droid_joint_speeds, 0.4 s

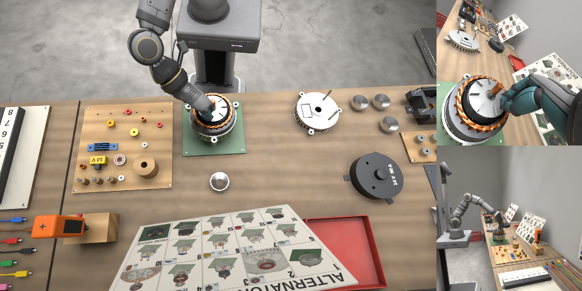R joints -11 26 -26 103 -117 -60 78, 499 39 135, -4 12 -99, 58 81 7, 0, tips 13 33 104, 20 43 105, 6 43 105. Torso joints 571. Base. Camera 784 94 674, -35 -2 -94, -9 100 1

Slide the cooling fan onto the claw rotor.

[0.04, 0.07, 0.02, -0.03, 0.04, -0.05, -0.02, 1.00, 0.000, 0.000, 0.000, 0.000, 0.000, 0.000, 0.000, 0.000, 0.000, 0.000, 0.000, 0.000, 0.000]
